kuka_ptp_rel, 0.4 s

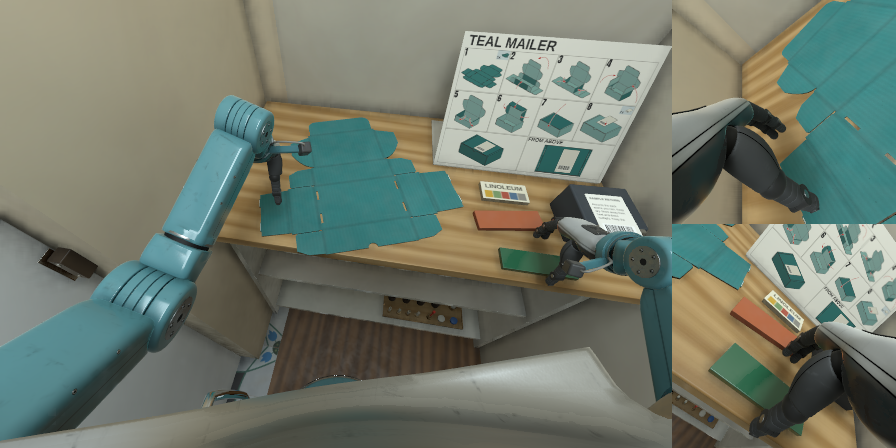R joints -21 24 34 126 31 -73 7, 325 -467 881, 2 -1 -100, 95 -32 2, 90, tips 15 -6 124, 21 99 125, 4 99 125. L joints 46 -2 -30 77 4 -90 32, 566 63 911, -17 0 -98, -98 -3 17, 89, tips 16 5 124, 21 -99 125, 4 -99 125. Torso joints 351. Base. Head -8 57. Camera 123 -10 1394, 55 -8 -83, -14 -99 0

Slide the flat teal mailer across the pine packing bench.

R: PTP_REL {A1 10.63, A2 7.43, A3 -4.99, A4 4.21, A5 -0.23, A6 -14.25, A7 9.64}
R: GRIP(90.1)
L: PTP_REL {A1 0.06, A2 -0.01, A3 0.02, A4 -0.16, A5 0.03, A6 0.08, A7 -0.03}
